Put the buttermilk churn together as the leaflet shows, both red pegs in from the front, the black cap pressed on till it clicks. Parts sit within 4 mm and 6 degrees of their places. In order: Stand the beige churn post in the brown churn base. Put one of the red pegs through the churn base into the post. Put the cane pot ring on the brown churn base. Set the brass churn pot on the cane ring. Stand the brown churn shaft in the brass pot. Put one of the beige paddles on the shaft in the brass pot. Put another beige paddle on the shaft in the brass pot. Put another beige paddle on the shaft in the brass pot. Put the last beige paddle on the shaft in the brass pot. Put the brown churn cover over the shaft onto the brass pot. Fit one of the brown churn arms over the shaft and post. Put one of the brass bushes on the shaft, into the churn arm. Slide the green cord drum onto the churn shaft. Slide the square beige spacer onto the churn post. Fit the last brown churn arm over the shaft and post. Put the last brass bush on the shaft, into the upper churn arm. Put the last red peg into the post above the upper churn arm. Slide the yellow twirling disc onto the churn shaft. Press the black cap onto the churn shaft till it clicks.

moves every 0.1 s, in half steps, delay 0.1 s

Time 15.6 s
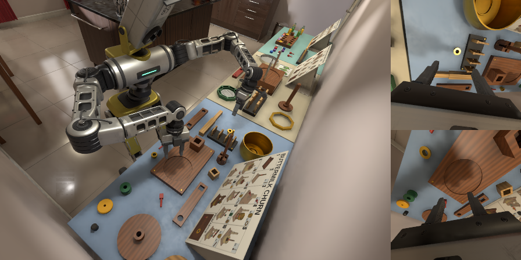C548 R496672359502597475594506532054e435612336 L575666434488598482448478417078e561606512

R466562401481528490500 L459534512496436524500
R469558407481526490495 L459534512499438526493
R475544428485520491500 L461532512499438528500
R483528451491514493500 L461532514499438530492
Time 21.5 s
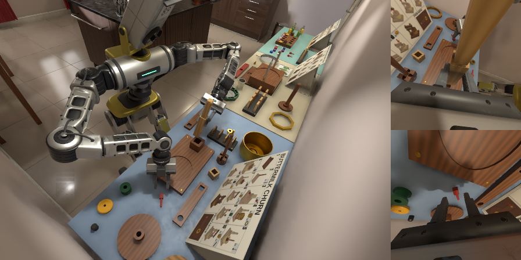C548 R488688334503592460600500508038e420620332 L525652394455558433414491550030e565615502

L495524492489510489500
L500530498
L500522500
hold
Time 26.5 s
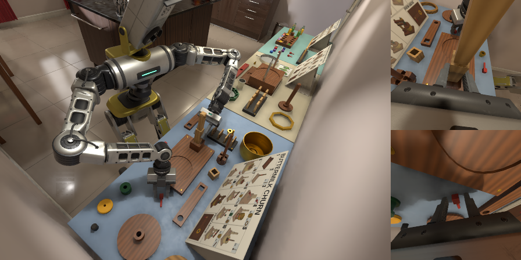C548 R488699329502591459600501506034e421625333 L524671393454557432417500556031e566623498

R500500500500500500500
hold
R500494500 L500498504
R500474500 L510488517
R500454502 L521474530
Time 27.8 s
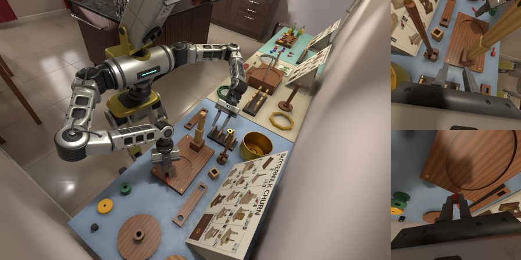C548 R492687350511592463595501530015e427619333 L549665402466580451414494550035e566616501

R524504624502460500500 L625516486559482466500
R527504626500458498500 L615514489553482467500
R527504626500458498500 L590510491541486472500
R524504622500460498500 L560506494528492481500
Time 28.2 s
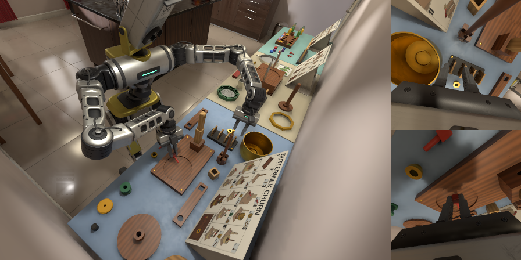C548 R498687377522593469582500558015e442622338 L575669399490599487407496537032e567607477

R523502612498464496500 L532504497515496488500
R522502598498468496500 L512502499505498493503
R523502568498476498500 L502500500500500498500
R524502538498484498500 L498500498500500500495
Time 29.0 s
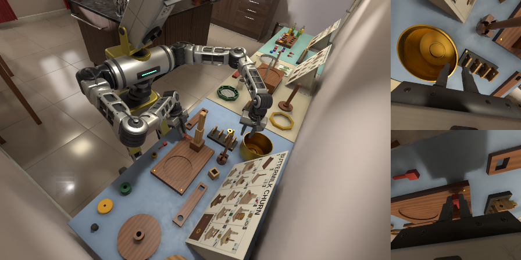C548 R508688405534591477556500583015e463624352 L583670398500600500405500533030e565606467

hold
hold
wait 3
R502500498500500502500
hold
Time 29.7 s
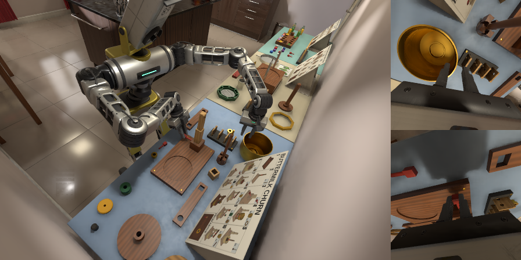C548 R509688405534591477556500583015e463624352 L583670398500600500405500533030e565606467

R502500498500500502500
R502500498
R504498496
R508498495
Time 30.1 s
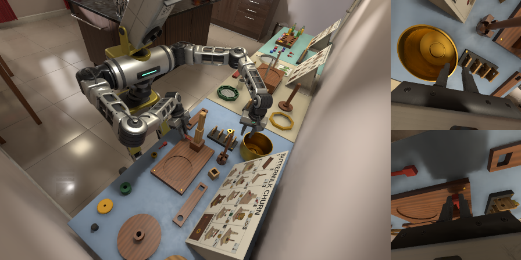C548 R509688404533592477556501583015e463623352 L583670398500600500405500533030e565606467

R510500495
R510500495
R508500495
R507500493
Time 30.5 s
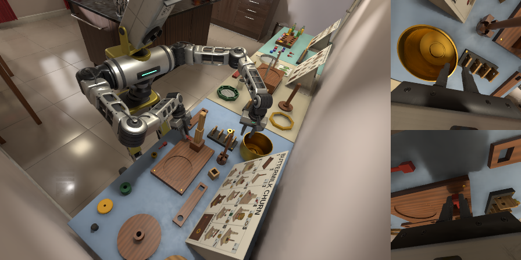C548 R511688403533592477556501583015e463623352 L583670398500600500405500533030e565606467

R509500493
R510500495
R508500495
R508500495
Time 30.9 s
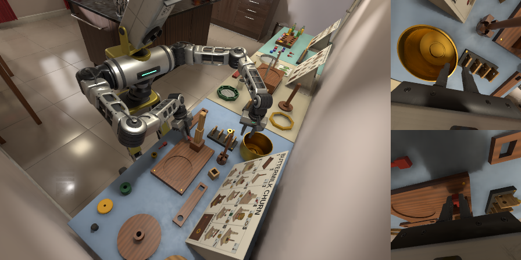C548 R513688402533592477556501583015e463623352 L583670398500600500405500533030e565606467

R507500493
R507500493
R507500493
R510500495
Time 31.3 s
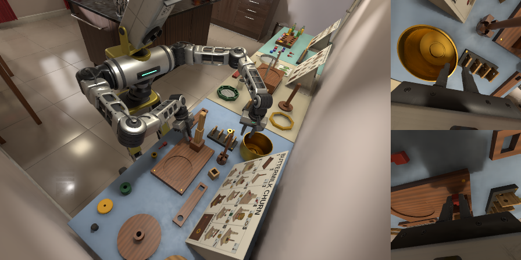C548 R514688401533592477556501583015e462623351 L583670398500600500405500533030e565606467

R510500495
R508500495
R508500495
R509500493
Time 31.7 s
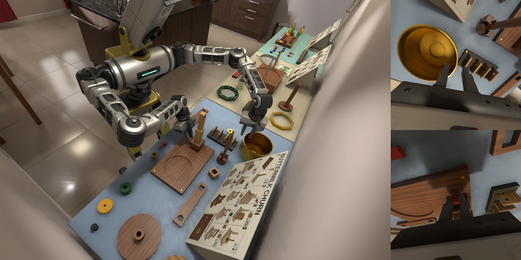C548 R516688400533592477556501583015e462623351 L583670398500600500405500533030e565606467

hold
R504498498
hold
hold
R502498498
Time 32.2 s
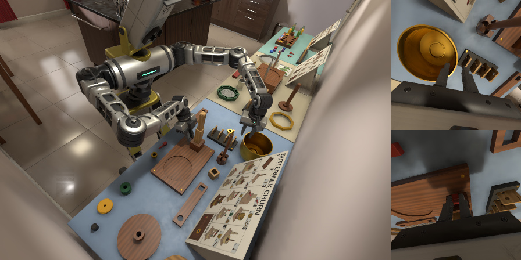C548 R517688399532592477556501583015e462622351 L583670398500600500405500533030e565606467

R500498500500500498515
R500500500500500498514
R500500500
hold
R498496500
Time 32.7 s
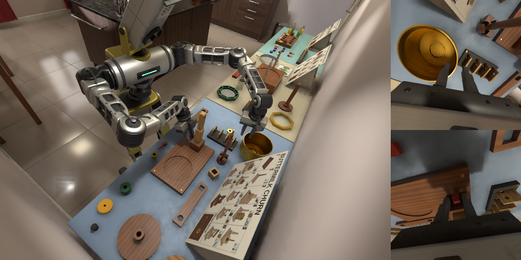C548 R517688399533592477556500583029e462622351 L583670398500600500405500533030e565606467

R490478505
R483458510
R476450502502508498500
R471456487506518495500
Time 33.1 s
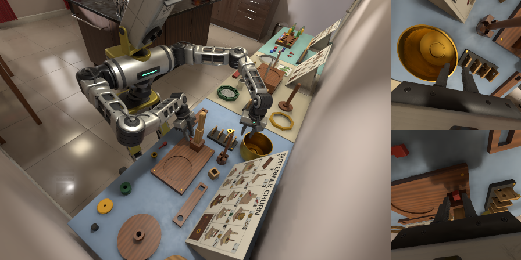C548 R515683400533592477556500583029e462620351 L583670398500600500405500533030e565606467

R464476463511532491500
R462496441515544484500
R456506424518554480500
R451510412520562478500
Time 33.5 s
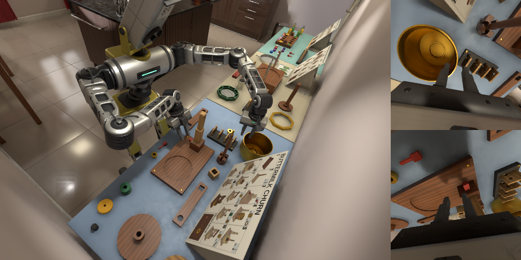C548 R508678393535591476573490568029e453619344 L583670398500600500405500533030e565606468

R451510406522566476500
R454512404524566476505
R462512401524564476500
R472510398524564476500
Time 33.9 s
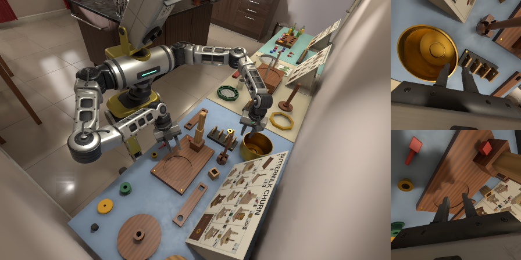C548 R498680373539588474591467524034e428625334 L583670398500600500405500533030e565606468

R482508395526564475500
R489510393525564473500
R495510392527564473500
R499508392527562473503
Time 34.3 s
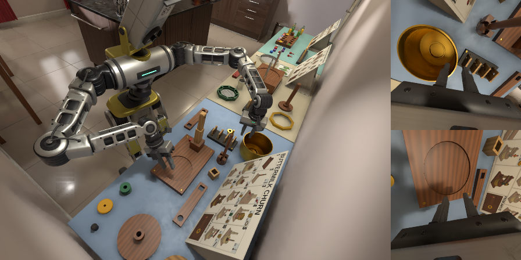C548 R494682350542586471582451472034e407628333 L583670398500600500405500533030e565606468

R503508393527562471500
R510508395527562471500
R518508396529560471500e498508502
R524506395529560471500e510506499
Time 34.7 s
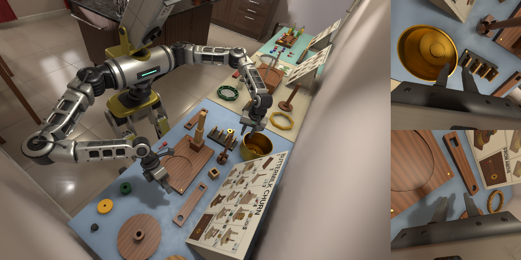C548 R494684327545584469547448429037e399631334 L583670398500600500405500533030e565606468

R528506397529560471500
R530506397531558469500
R532506396531558469500
R532506398531558469500
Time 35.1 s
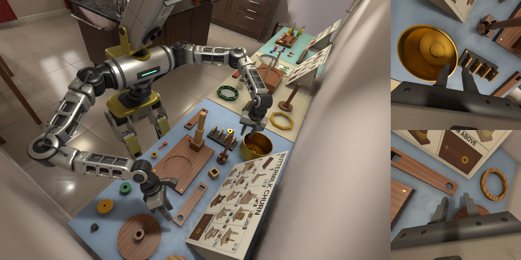C548 R500685304549581467499462407037e403633334 L583670398500600500405500533030e565606468

R533506402531556471500
R529506409529550471500
R523504431522538478500
R516504454515526484500
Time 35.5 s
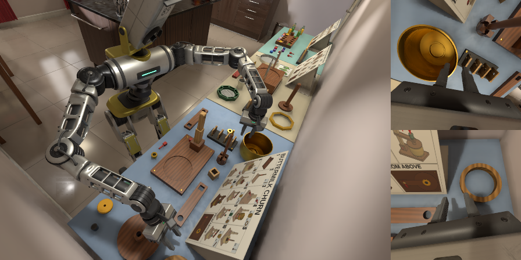C548 R507687283552578465455490411037e414637335 L583670398500600500405500533030e565606468

R512500479507514491500
hold
hold
R500500500
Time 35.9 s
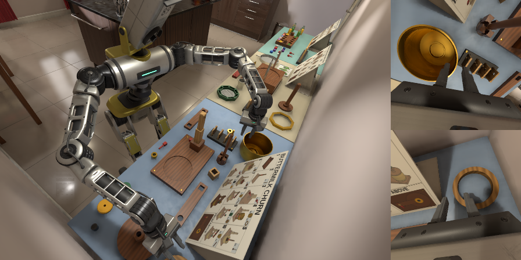C548 R509687276553577464443500418037e419638335 L583670398500600500405500533030e565606468

R500500500
hold
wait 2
R512516495
R523530488500498500500
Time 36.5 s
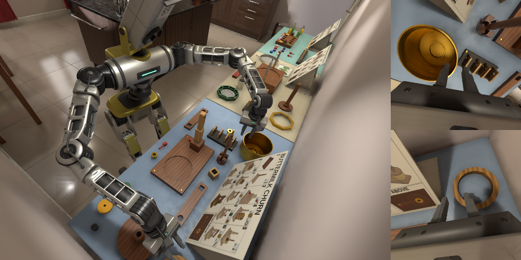C548 R509687276553577464444500417037e419638335 L583670398500600500405500533030e565606467

R525534487
R521530488
R519528488500500500500
R517524488
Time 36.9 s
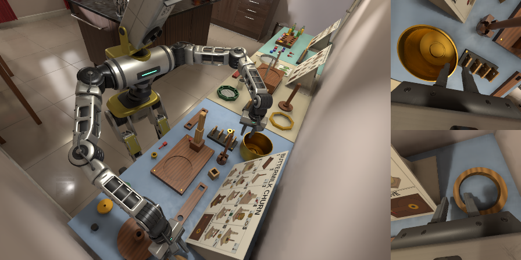C548 R513694274553577464445500417037e428641337 L583670398500600500405500533030e565606467

R509514493
R504502498500500500463
hold
hold
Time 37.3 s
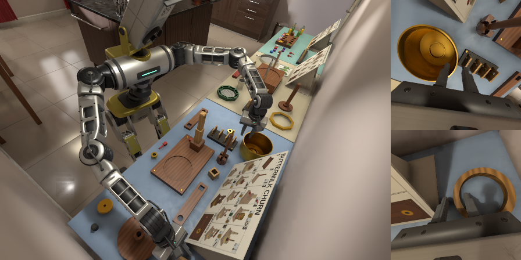C548 R516697272553577465445500417023e434642339 L583670398500600500405500533030e565606467

hold
R500498500
R500476498
R498452500
R495440513
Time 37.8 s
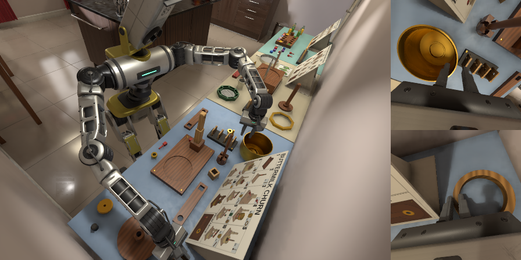C548 R516695272553577465445500417013e433641339 L583670398500600500405500533030e565606467

R491444527
R484460546
R476476565
R468482588
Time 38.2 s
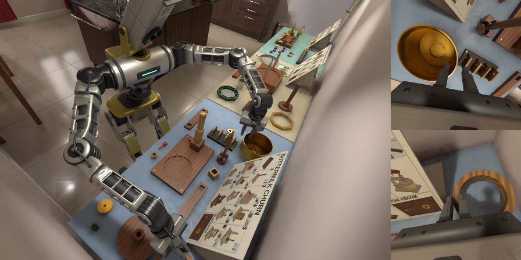C548 R514684278553577464445500417013e423637335 L583670398500600500405500533030e565606467

R462482606
R459480617
R460480619e436486502
R464484620
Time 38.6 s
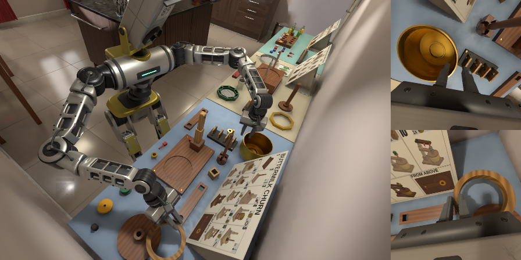C548 R506679299553577464444500417013e406636334 L583670398500600500405500533030e565606467

R470486624
R478492625
R486496626
R499502627
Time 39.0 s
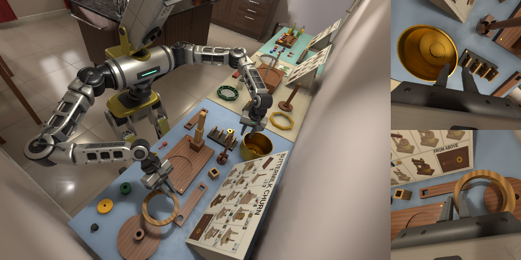C548 R499676326553577464445500417013e398635335 L583670398500600500405500533030e565606467

R510506626500500500500
R528514622e587534503
R544518616e607538509
R550520604e611540521
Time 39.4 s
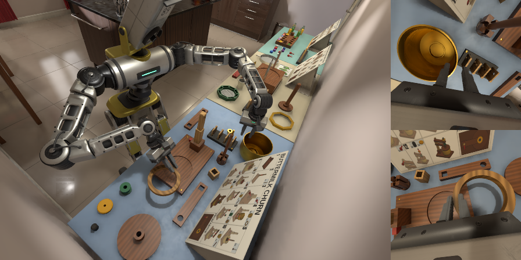C548 R500677352553577464444500417013e409641336 L583669398500600500405500533030e565606467

R549524586e597538529
R538526563e571530527
R524530540e542524522
R512536519e516520515
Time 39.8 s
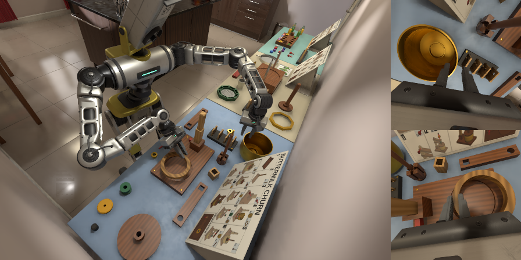C548 R510682371553577464444500417013e430649341 L583670398500600500405500533030e565606467

R505538508e499516508
R500524502
hold
hold
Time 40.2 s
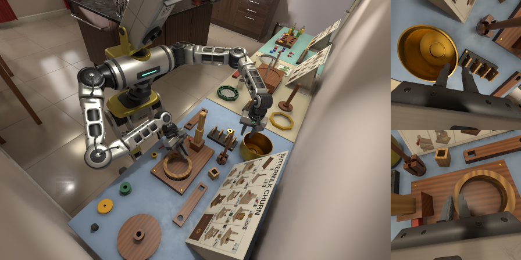C548 R512689374553577464444500417013e431652343 L583669398500600500405500533030e565606467

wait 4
R502500498
R505502493
R505504493
hold
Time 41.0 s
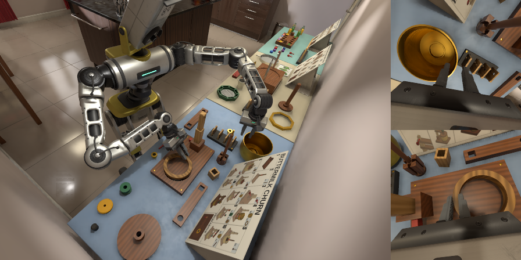C548 R512689373553577464445500417013e431652343 L583670398500600500405500533030e565606467

R500506500
R500508500
R500508500
R500508500
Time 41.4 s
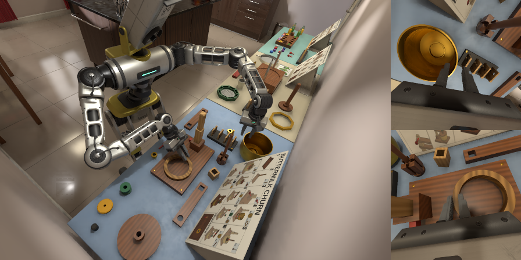C548 R513691373553577464445500417013e431653343 L583670398500600500405500533030e565606467

R500508500
R500510500
R500508500
hold
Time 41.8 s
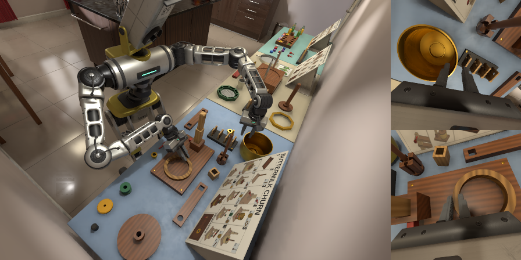C548 R513692373553576464444499417013e431653344 L583670398500600500405500533030e565606468

hold
R498504500504500502500
R498504500508500501500
hold
hold
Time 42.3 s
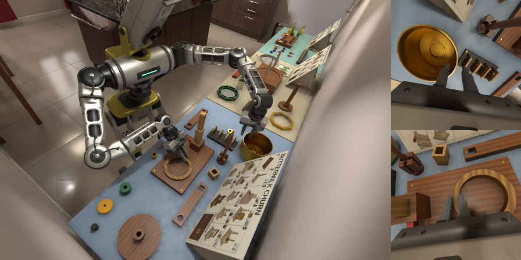C548 R513692373553578466444502417013e430653343 L583670398500600500405500533030e565606467

hold
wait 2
L500520500
L500540502
L500546502
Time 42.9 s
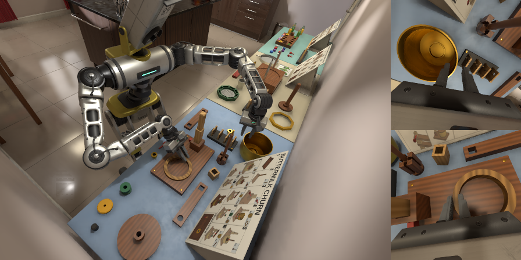C548 R513692373553578466444502417013e430653343 L583671398500600500405500533030e565607467

L500540500500500498500
L500534500
L500532500
L502520500
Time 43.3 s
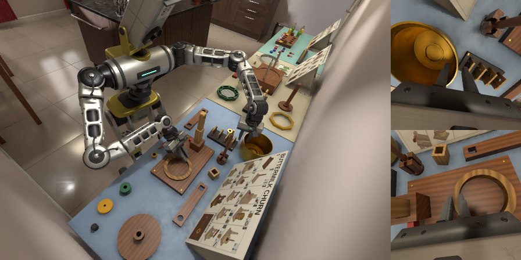C548 R513692373553578466444502417013e430653343 L583680399500600500405500533030e566611467

R500502502500500502515 L500506500500500500470
hold
R500500500
hold
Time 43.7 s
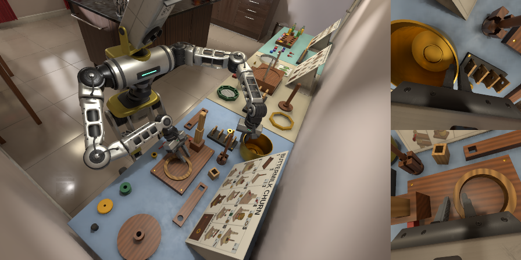C548 R513693373553578466444502417028e430653343 L583682399501600500405500533007e566612467

R498496500 L500496500
R489482507 L500474500
R477466512 L500446500
R467458509502502500500 L498416496
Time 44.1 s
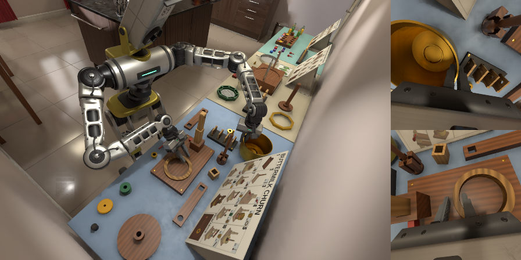C548 R512691374553578467444502417028e430653343 L583681399499600501405499533008e566611467

R462462500506504501503 L491396495e494452505
R460472480509506505500 L483384494e490444505
R460484460513510507504 L477376492e488446501
R454492438517514510500 L475374490e483446496
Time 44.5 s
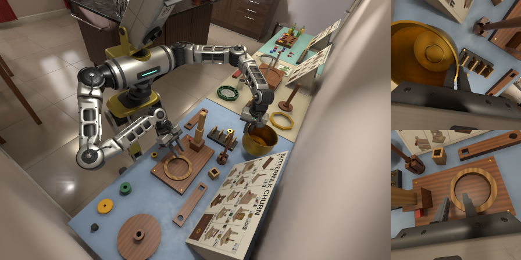C548 R504683373551580468442504418031e425650340 L581661398499600501405499532008e565602468

R446496421521518512504 L475374488e479444492
R441496409523520514500 L473374491e477444486
R438494406524522516504 L473374491e472446483
R436492404524524516500 L471380491e470450479
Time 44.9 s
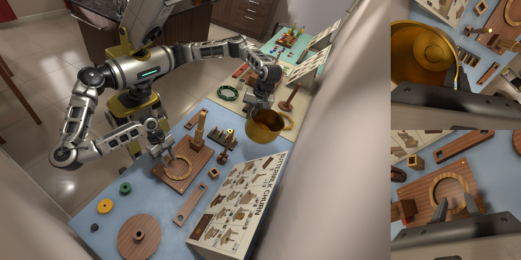C548 R493682357540588475432510428039e408643336 L576634396499600501405499533008e560591465

R436494404522524518505 L467386489e465452475
R434494404520524518500 L452402485e461450474
R434494404520524518504 L434420478e455446476
R434492402520524520500 L417446472e460458480
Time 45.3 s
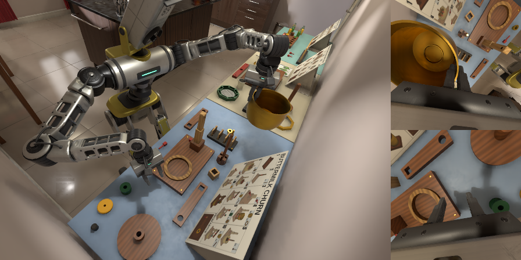C548 R479681336524596485419511443048e394636336 L568610394499600500405499533007e553580460

R436492404518524520504 L404468469e468470481
R441492409514524519500 L392486466e470478479
R444494419512522519500 L384494463e467480473
R456494438510516515500 L380496462498500498500e463482468
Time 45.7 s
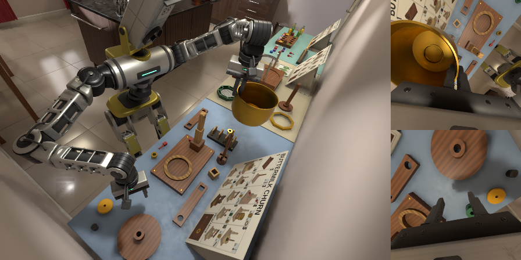C548 R466679315508600496409506460056e392632336 L547603387500600501405499532007e546573454

R472496459507512509500 L380496462e456482462
R486498479503506506500 L384498463e450484459
R495500492498502502505 L388502465e446486459
L396518468e452494461
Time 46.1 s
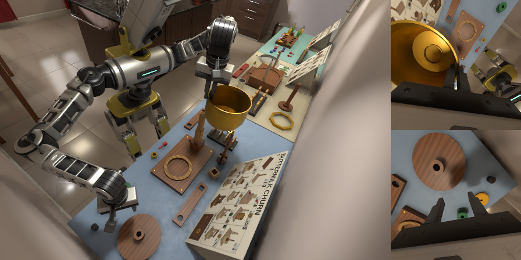C548 R459678305500600501405501469056e394630335 L521603379499600500405499532007e536569446

L407538471e462502464
R500500502500500500497 L425564477e479512470
L444582481e491518475
L461600488e502526478
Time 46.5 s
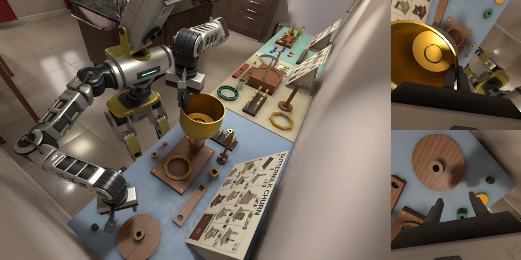C548 R459678305500600500405500469058e394631335 L501611372499600500405499533007e529570438

L469610491e508530477
L473616493e505536473
L473618493e499538470
L473620491e493542467
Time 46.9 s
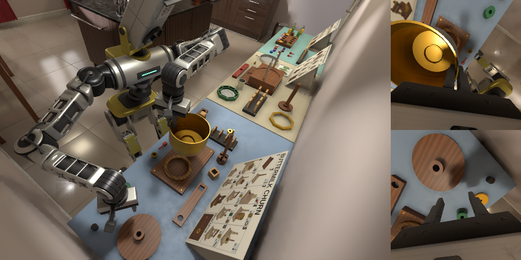C548 R459678305500600500405500469058e394631335 L493635370499600500405499533007e530577432

L473616491e488544463
L477602494e487540467
L483584496e487534475
L494564497e492530481
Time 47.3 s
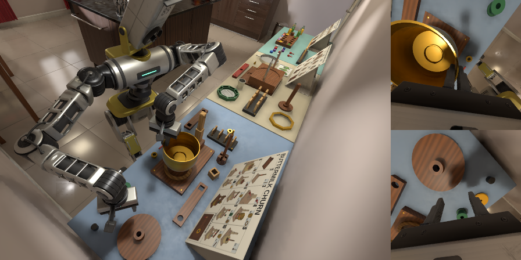C548 R459678305500600500405500469058e394631335 L487661368499600500405499532007e528587425

L498546500e495518488
L500522502e495506494
L500504500e496500498
Le496494500
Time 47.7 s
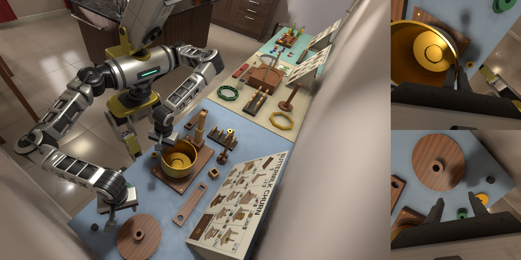C548 R459678305500600500405500469058e394631335 L486672368499600500405499532008e528592422

hold
hold
hold
hold
L502498500497500494500
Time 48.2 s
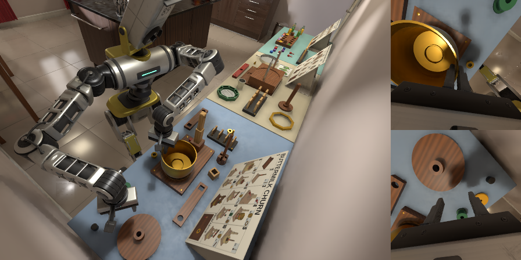C548 R459678305500600500405500469058e394631335 L486672368499600500405499532008e527592422

L504502498497500490500
L504504496497500490500
L502502498499500492500
L500502500
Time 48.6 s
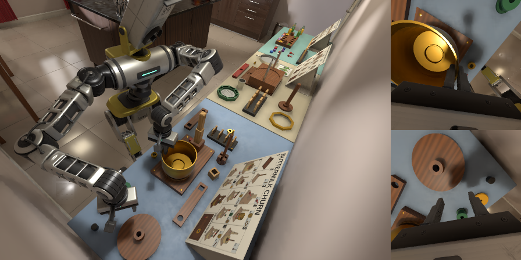C548 R459678305500600501405500469058e394631335 L487673367503600499405503532008e526592421

L500504500
L500506500498500498500
L500506500
L500504500
